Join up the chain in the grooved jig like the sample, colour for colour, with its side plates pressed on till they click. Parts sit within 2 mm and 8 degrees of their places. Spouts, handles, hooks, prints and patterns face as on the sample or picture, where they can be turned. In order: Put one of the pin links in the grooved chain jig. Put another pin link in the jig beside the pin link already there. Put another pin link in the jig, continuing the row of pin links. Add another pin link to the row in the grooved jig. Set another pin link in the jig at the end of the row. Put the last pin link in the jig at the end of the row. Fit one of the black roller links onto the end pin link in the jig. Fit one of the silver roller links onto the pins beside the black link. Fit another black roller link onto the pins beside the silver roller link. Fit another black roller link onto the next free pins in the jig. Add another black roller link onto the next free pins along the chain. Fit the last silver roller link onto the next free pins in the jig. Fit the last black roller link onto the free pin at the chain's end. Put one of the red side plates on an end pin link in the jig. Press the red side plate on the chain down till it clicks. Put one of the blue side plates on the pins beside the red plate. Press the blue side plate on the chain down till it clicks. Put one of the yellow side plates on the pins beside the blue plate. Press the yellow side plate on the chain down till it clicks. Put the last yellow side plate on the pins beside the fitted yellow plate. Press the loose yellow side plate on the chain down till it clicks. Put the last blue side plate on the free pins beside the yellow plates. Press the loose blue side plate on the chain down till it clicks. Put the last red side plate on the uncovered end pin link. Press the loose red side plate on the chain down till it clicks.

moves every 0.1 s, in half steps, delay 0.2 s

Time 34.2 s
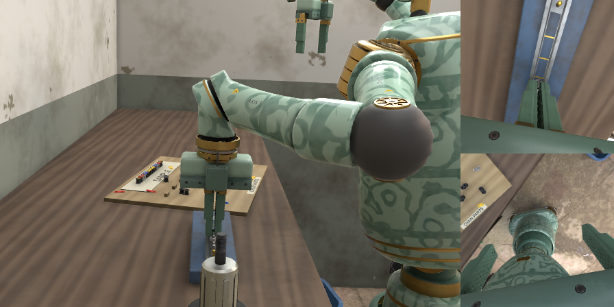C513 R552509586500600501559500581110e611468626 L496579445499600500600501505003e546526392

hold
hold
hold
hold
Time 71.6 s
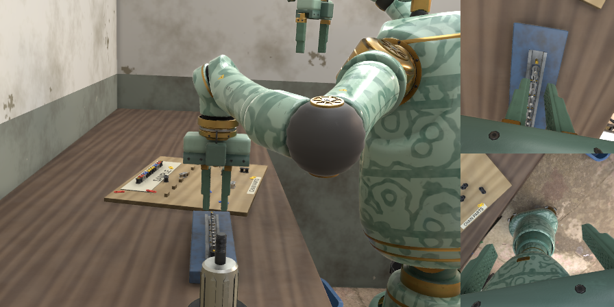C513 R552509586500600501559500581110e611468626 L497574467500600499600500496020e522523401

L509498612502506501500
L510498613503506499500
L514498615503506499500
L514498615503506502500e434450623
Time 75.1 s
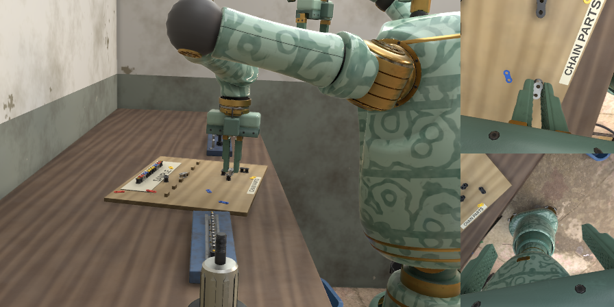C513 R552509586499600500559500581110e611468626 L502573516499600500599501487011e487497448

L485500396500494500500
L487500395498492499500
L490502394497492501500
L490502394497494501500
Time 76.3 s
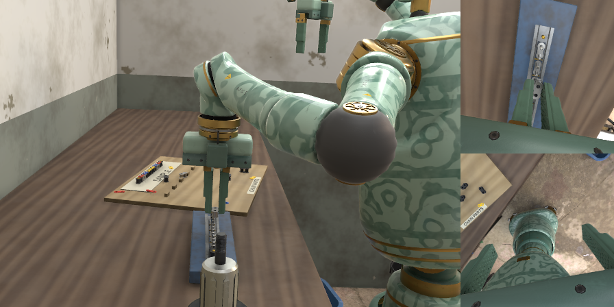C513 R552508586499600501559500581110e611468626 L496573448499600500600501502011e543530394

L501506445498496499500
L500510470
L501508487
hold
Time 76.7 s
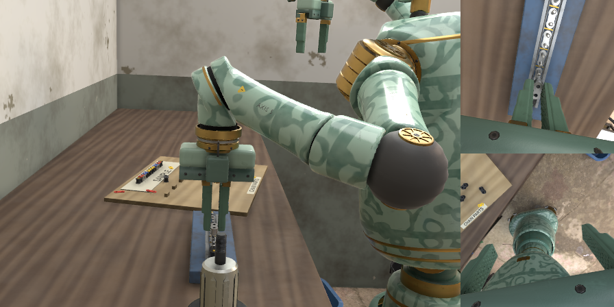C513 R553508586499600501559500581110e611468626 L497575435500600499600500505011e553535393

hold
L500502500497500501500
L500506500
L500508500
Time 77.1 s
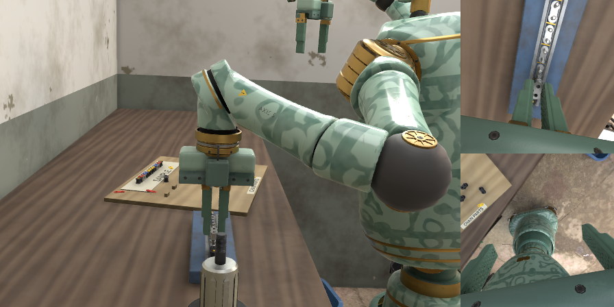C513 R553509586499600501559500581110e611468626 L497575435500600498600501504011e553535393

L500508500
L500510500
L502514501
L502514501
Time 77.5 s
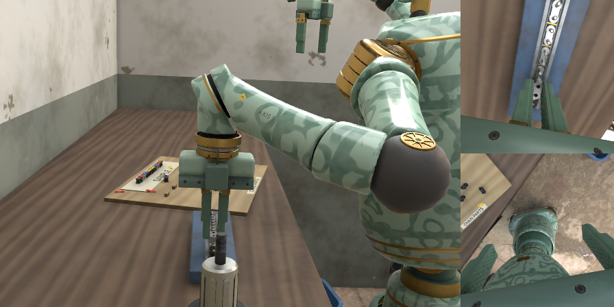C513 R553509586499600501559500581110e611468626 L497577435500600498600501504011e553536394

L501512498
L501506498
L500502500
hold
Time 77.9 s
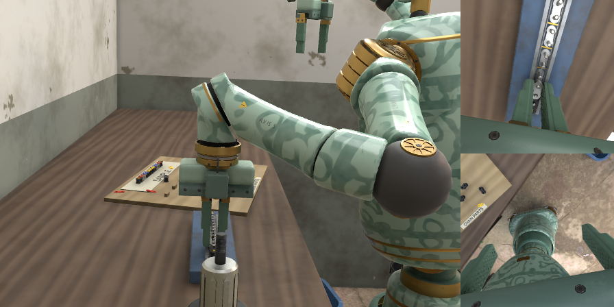C513 R552509586499600501559500581110e611468626 L497580435500600498600501505011e554538394

hold
L500500500500500500509
hold
hold
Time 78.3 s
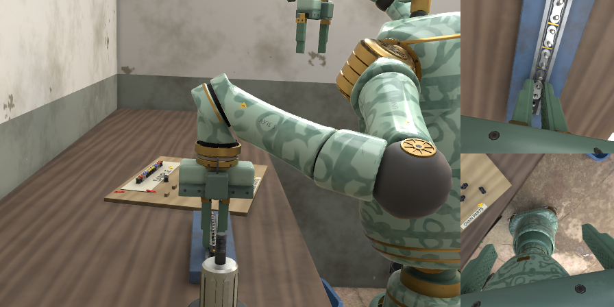C513 R552509586499600501559500581110e611468626 L497580435500600498600501505020e554538394

hold
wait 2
L503486499e497498501
L501474503
L497474514
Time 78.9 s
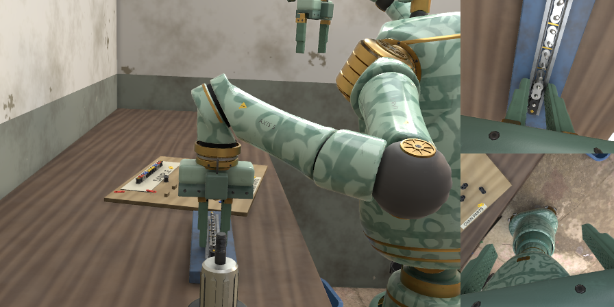C513 R552508586499600501559500581110e611468626 L497579435500600498600500505020e554538394

L491478532500498500500
L481486558
L474496579500498500500e414470512
L471500594502498501500e400470524
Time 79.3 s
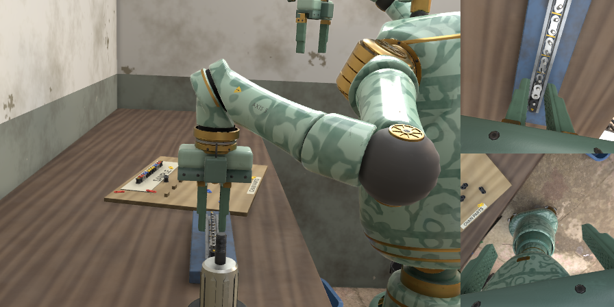C513 R553508586499600501559500581110e611468626 L494574442499600498600501506020e545532393

L470498600502496501500e391460536
L469498602
L467498601502496501500
L469498602
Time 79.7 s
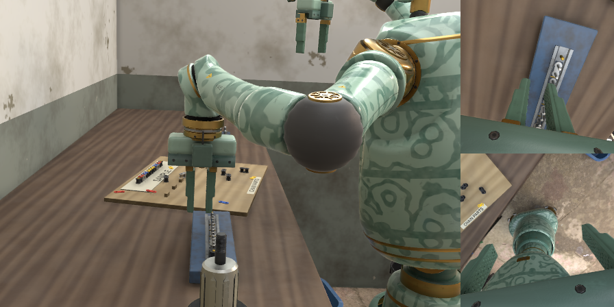C513 R552508586499600501559500581110e611468626 L488574463499600498600501508020e522522401

L471498603503498499500
L468498603503496499500
L468498603
L468498603503498502500
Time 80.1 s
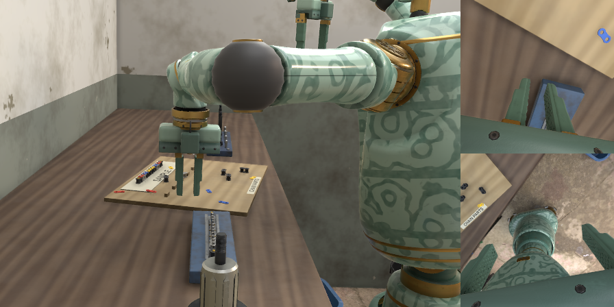C513 R552509586499600501559500581110e611468626 L480574488500600498599500510020e501508418

L468498603503496502500
L468498603
L468498603502498501500
L467496601502498501500
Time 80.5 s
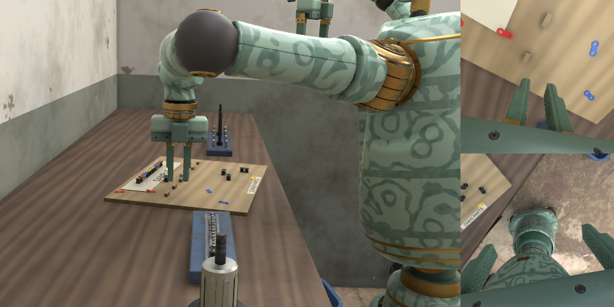C513 R552509586499600501559500581110e611468626 L474575508500600498599500512020e489502440

L468498599502496501500
L471504589
L477510574503498502500
L485516544
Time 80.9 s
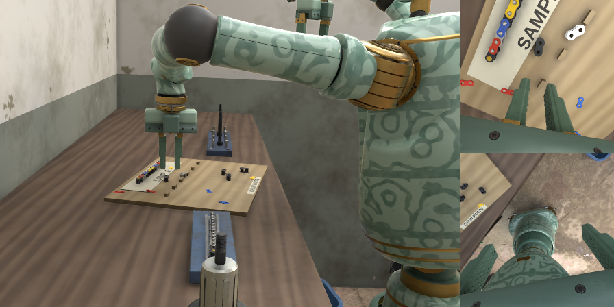C513 R552509586499600501559500581110e611468626 L468575529500600498599500514020e484501462

L493520517
L496514503
hold
hold
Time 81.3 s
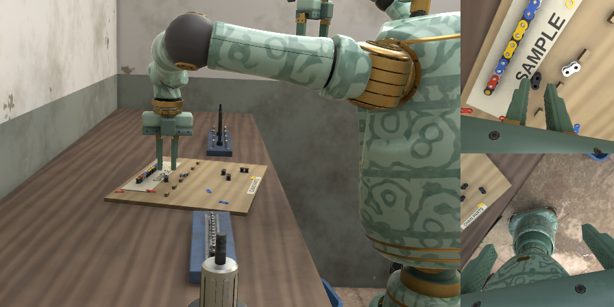C513 R552509586499600501559500581110e611468626 L466579535499600499599501515020e484503468

L501498498
L501500498
L501508498
L500518500
L500520500
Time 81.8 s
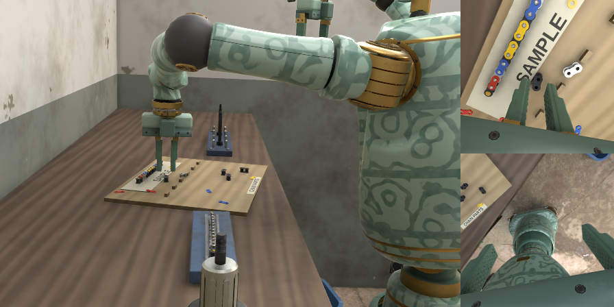C513 R552509586499600501559500581110e611468626 L465580535499600500599501515020e483504468

L501516498
L503510499
hold
L500502500
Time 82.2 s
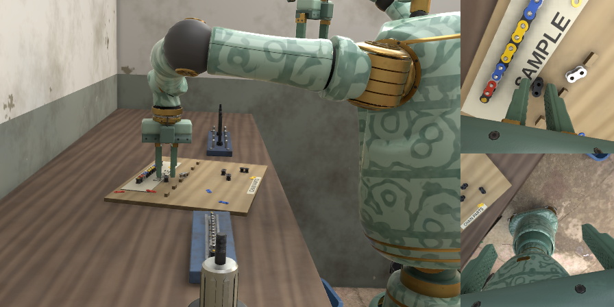C513 R552509586500600501559500581110e611468626 L465583535499600500599501515020e483506468

L500500500500500500488
hold
hold
hold
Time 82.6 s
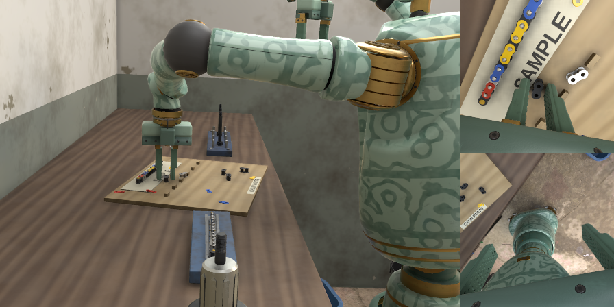C513 R552509586499600501559500581110e611468626 L465584535499600500599501515011e483506468

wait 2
L501486498
L501470498
L504454493
L507448479
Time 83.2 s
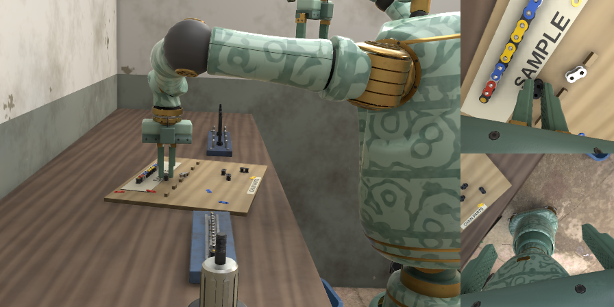C513 R552509586500600501559500581110e611468626 L466581535499600500599501515011e483504468

L518462451500502500500e507474451
L525482422
L530494405498504499500
L536500394
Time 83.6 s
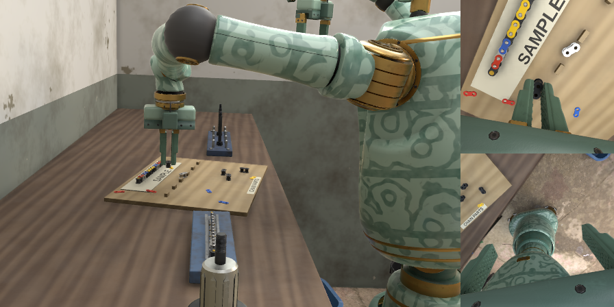C513 R552509586500600500559500581110e611468626 L470573522499600500599501514011e485500456

L538502391498504499500
L536500390500504500500
L536500390498504499500
L536500390498504499500
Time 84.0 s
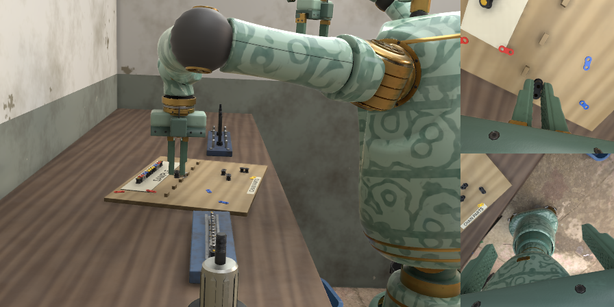C513 R552509586500600500559500581110e611468626 L477573499499600500599501511011e492503432

L535502391498504499500
L538502391498504499500
L536500390498504499500
L536500390498504499500e607566427
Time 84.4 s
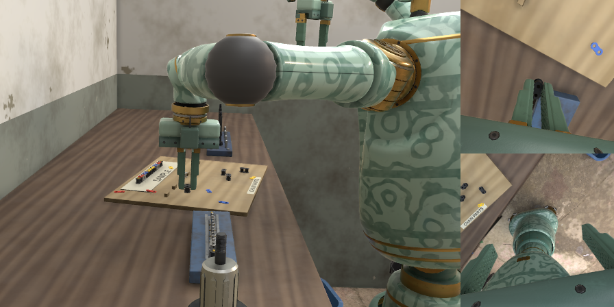C513 R552509586500600500559500581110e611468626 L485573476499600501600501508011e509513410

L536502390498504499500e613566441
L537502392498504499500e617562453
L533502399497504501500e609548469
L528502413497504501500e593534481
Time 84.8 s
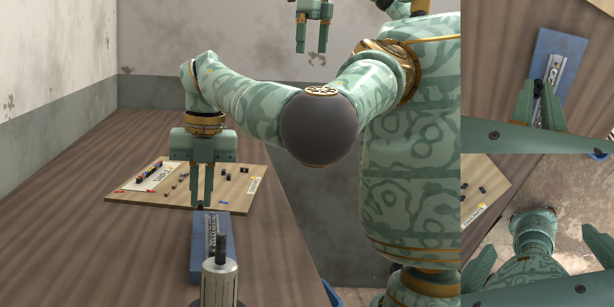C513 R552509586500600501559500581110e611468626 L492573455499600501600501505011e534528396

L520508440e562522491
L511512467e533514498
L504508484
L501502494498500499500
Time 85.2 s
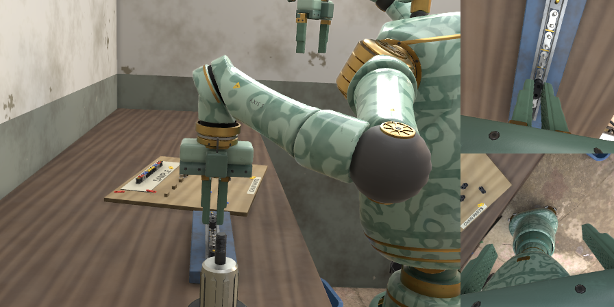C513 R552508586499600501559500581110e611468626 L496575442499600500600501504011e549534394

L501500498
hold
hold
L500502500
L500506500
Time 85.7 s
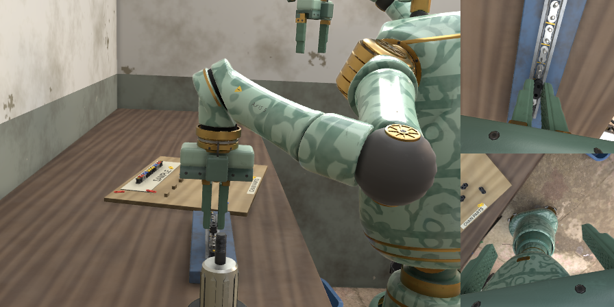C513 R552509586499600501559500581110e611468626 L496575441499600499600501503011e549534393

L500508500
L501508498
L503510499
L502514501
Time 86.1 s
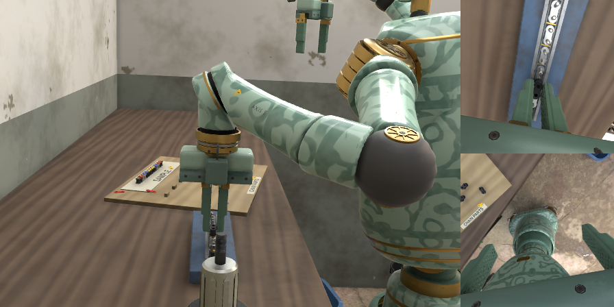C513 R552509586499600501559500581110e611468626 L496576441499600499600501503011e549535394

L500514500
L500512500
L500508500
Le501510503
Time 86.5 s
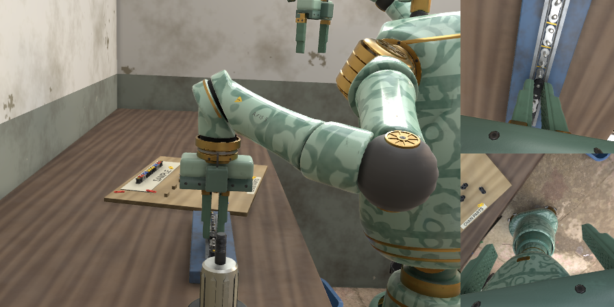C513 R552509586499600501559500581110e611468626 L496580441499600499600501503011e550536394

hold
hold
L500500500500500500509
hold
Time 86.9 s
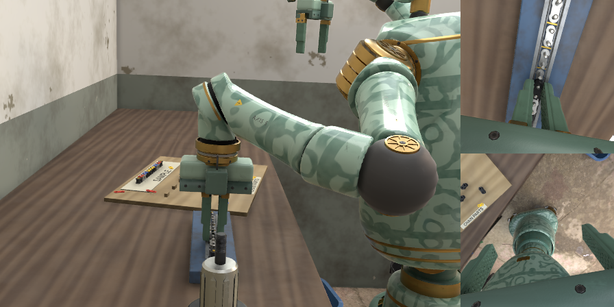C513 R553508586499600501559500581110e611468626 L496580441499600499600501503014e550537394

hold
hold
L503486499
L502474501
L501474514
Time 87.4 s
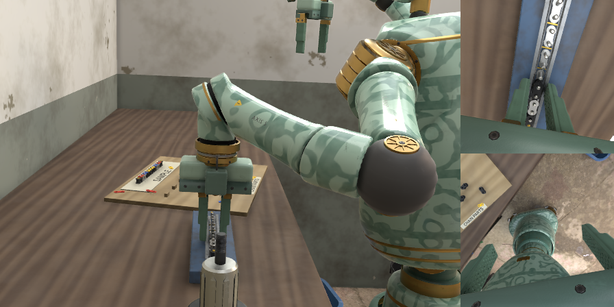C513 R552509586499600501559500581110e611468626 L496579441499600499600501504020e550536394

L500478532
L499486559e444476506
L500494582e420474517
L501498597e404462525
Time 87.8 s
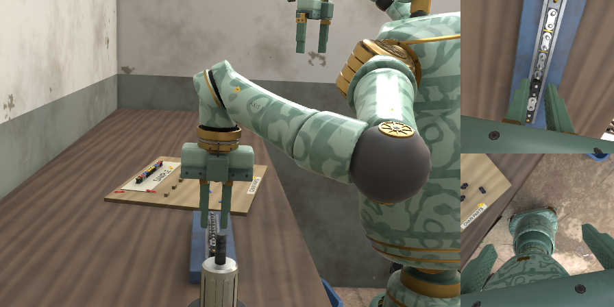C513 R553508586499600501559500581110e611468626 L496575446499600499600501504020e542531394

L505500603e395454538
L504500605
L504498605
L505498606503502499500
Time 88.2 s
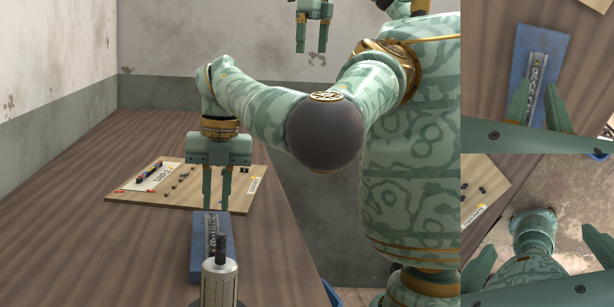C513 R553508586500600501559500581110e611467626 L497574470499600499600501503020e519520402

L504498608e404438595
Re499504502 L504500608e414450606
L507498607
L509498608
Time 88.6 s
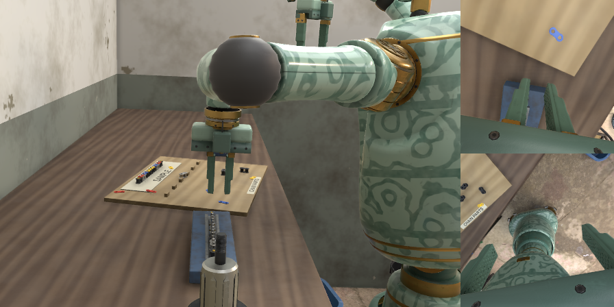C513 R552509586500600501559500581110e611468626 L497574493499600499600501503020e498507423

L508498605
L507498607
L510498606
L510498606
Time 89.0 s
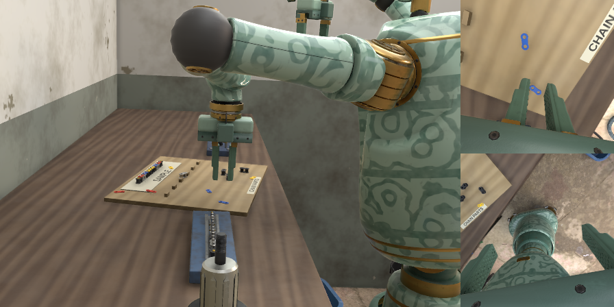C513 R552509586500600501559500581110e611468626 L499574516499600499600501502020e487500448

L511500604503502499500
L509504592
L507510575
L504518546
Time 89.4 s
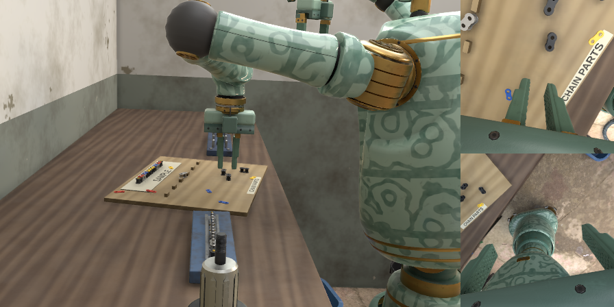C513 R552509586500600501559500581110e611468626 L501575538500600499600500501020e484498471

L501522519
hold
L500504500
L500500500
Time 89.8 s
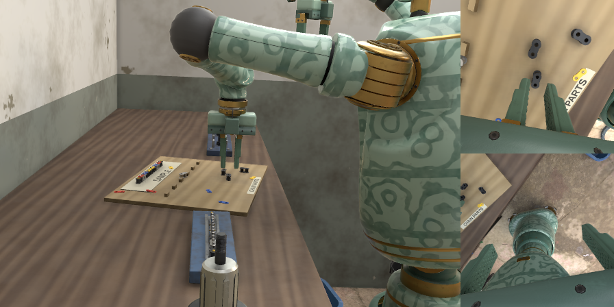C513 R552509586500600501559500581110e611468626 L502579544500600500600500501020e485501478

hold
L500498500
hold
L500504500
L500514500
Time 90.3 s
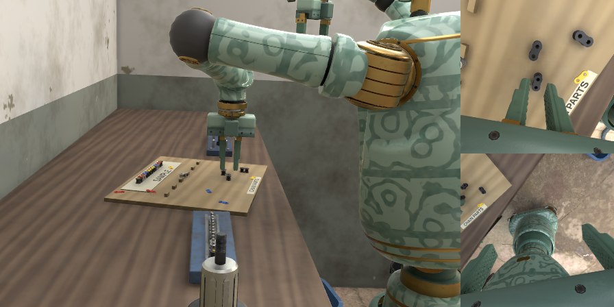C513 R552509586499600501559500581110e611468626 L502579544500600500600500502020e485501478

L500520500
L500518500
L501514498
L501508498
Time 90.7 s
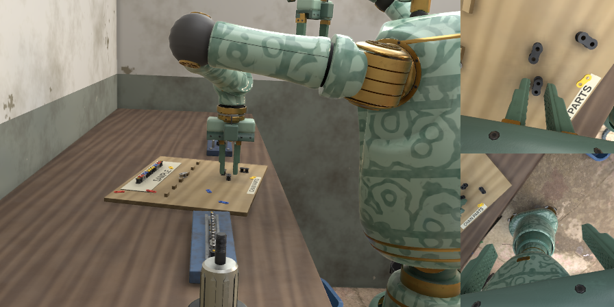C513 R552509586500600501559500581110e611468626 L502583544500600500600500502020e484503479

hold
hold
L500498500500498500488
hold
hold
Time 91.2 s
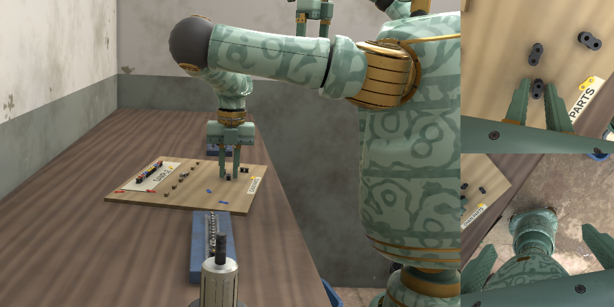C513 R552509586499600501559500581110e611468626 L502584544500600500600500502020e484504479

hold
L503500499
hold
hold
hold
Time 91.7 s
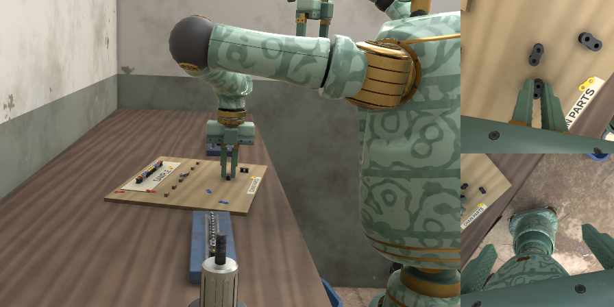C513 R552509586499600501559500581110e611468626 L502584544499600500600501502011e484504479

hold
L500486500
L499472497
L499456486
L499448470
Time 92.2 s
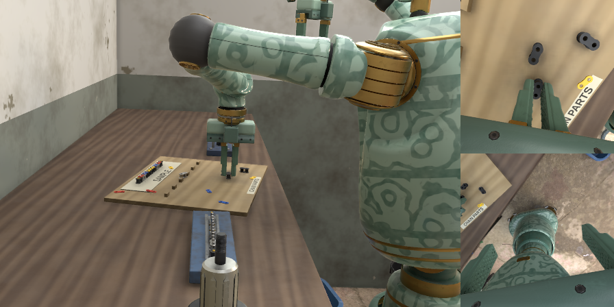C513 R552509586500600501559500581110e611468626 L502580544500600500600500502011e484502478

L496462441
L491482413
L491494397
L491498392
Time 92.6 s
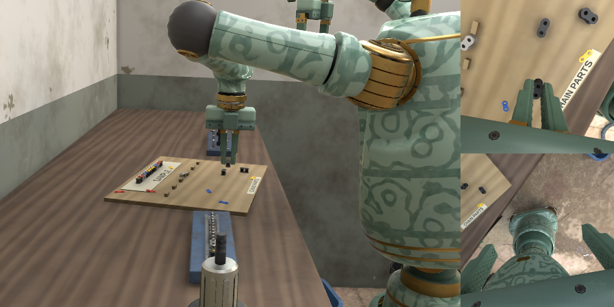C513 R552509586499600500559500581110e611468626 L500573529499600501600500502011e485498464

L492500390
L493502389
L492500390
L493500389
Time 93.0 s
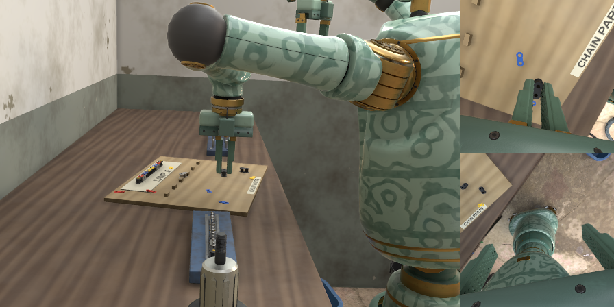C513 R552509586499600500559500581110e611468626 L499573509500600501600500502011e490502438

L493500389497498501500
L493502389
L495502390
L495500390e606564417
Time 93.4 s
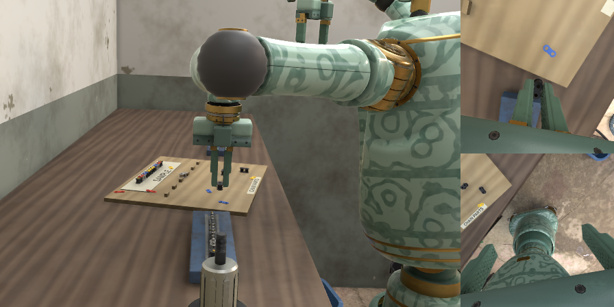C513 R552509586499600500559500581110e611468626 L497573482499600501600501503011e506511413

L495500390e611568431
L497502391e611562447
L497502398e600548464
L498502412e582532477
